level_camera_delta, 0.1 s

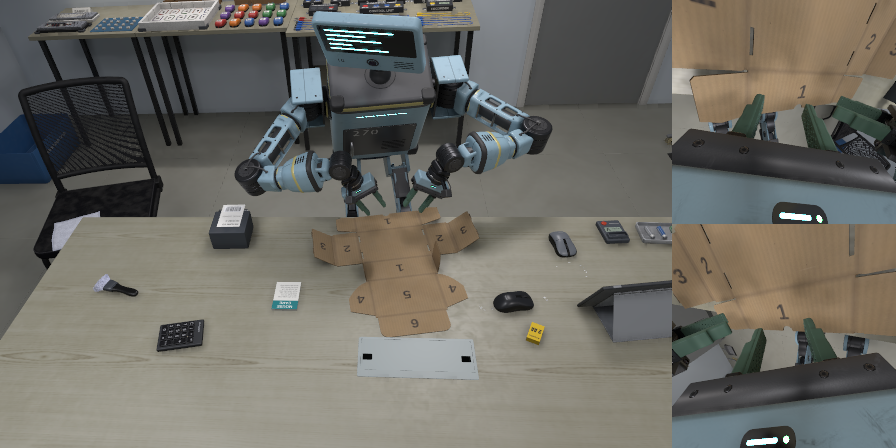R 60 1098 1319, 50 86 3, -86 50 -4, 51. L 190 1098 1318, -50 86 -3, -86 -50 -5, 51. Base. Camera 1169, -4 66 75, 100 6 0

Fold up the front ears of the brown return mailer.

R510523501501500481500 L490523499499500519500 B500500500
